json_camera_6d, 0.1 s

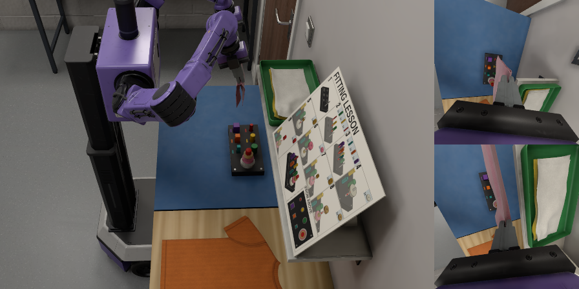R 75 -218 1431, 30 62 73, 95 -23 -19, 2. L 67 -368 1562, 30 61 73, 95 -23 -20, 2. Base. Camera 1367, 2 -66 -75
{"right": {"position": [0.075, -0.218, 1.431], "rotation": [-0.052, -0.751, 0.658, 0.954, -0.232, -0.190], "gripper": 0.002}, "left": {"position": [0.067, -0.368, 1.562], "rotation": [-0.048, -0.757, 0.651, 0.953, -0.231, -0.198], "gripper": 0.002}, "base": [0.000, 0.000, 0.000]}

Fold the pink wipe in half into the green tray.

{"right": {"position": [0.085, -0.222, 1.389], "rotation": [-0.043, -0.748, 0.662, 0.931, -0.271, -0.246], "gripper": 0.000}, "left": {"position": [0.077, -0.373, 1.520], "rotation": [-0.049, -0.757, 0.651, 0.929, -0.273, -0.248], "gripper": 0.000}, "base": [0.000, 0.000, 0.000]}
